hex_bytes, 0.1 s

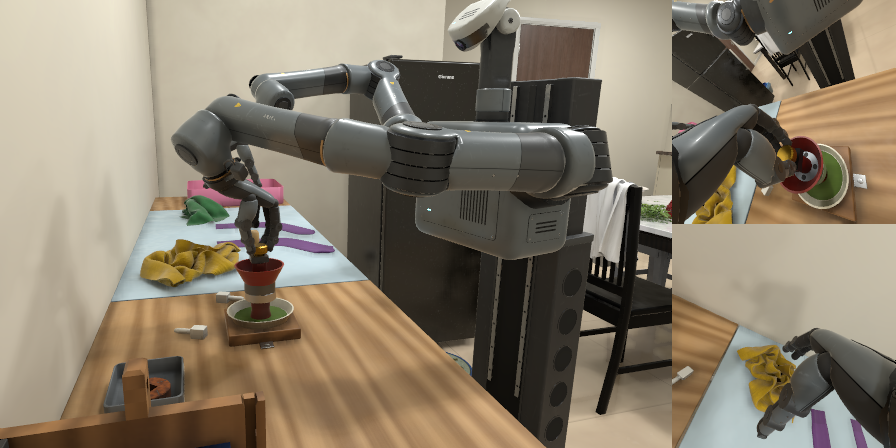R -245 164 1161, 1 100 0, -100 1 1, 96, tips 17 -13 122, 29 107 123, 6 107 125, -13 41 66. L -140 237 870, 0 100 2, -62 1 -79, 19, tips 16 -29 123, 25 -66 125, 6 -65 125, -14 -43 56. Base. Camera 1204, 0 22 98, 100 -1 0

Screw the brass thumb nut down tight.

80080080080080080000C8008008008008008008008008008008008007F080B7FA7FD7FB6AAF107E18C084D80678682D8007A0833800800800800800800
